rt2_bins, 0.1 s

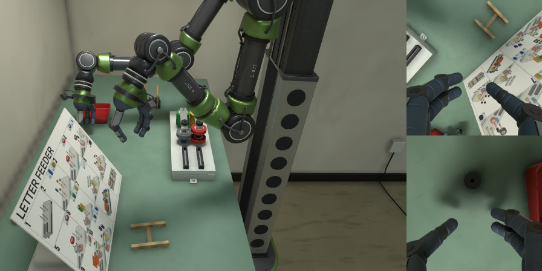R 607 -24 57, -1 0 -100, -17 -99 0, 47, tips 0 -33 145, 12 32 146, -12 32 147. L 401 319 257, 0 0 -100, 75 67 0, 34, tips 0 26 146, 12 -25 146, -12 -25 147. Base. Camera 315 1087 773, -12 -82 -55, -99 8 9

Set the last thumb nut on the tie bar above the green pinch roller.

0 136 126 126 128 128 128 159 128 128 128 128 128 128 128 128 128 128 128 128 128 128 128 187 128 128 128 128 128 128 128 128 128 128 128 128
